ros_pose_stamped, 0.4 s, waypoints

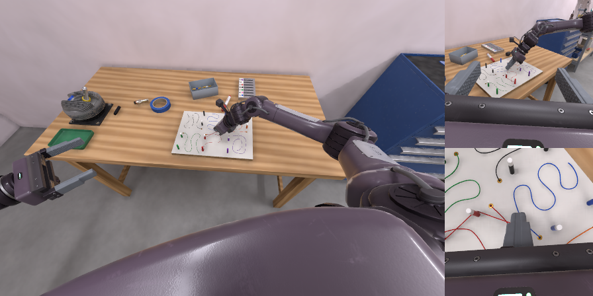R 632 -142 44, 46 36 -81, 62 -79 0, 0. L 422 260 304, 37 -93 -7, -93 -37 1, 110. Camera 123 -19 660, 53 -16 -83, -29 -96 0
right_pose: {position: {x: 0.6322, y: -0.1416, z: 0.0438}, orientation: {x: -0.899, y: -0.310, z: -0.293, w: 0.100}}
right_gripper: {position: 0.0000}
left_pose: {position: {x: 0.4216, y: 0.2598, z: 0.3044}, orientation: {x: 0.607, y: -0.408, z: 0.564, w: 0.384}}
left_gripper: {position: 0.1100}

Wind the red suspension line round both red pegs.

right_pose: {position: {x: 0.6218, y: -0.2116, z: 0.0438}, orientation: {x: -0.896, y: -0.323, z: -0.288, w: 0.103}}
left_pose: {position: {x: 0.4216, y: 0.2595, z: 0.3043}, orientation: {x: 0.607, y: -0.408, z: 0.564, w: 0.383}}
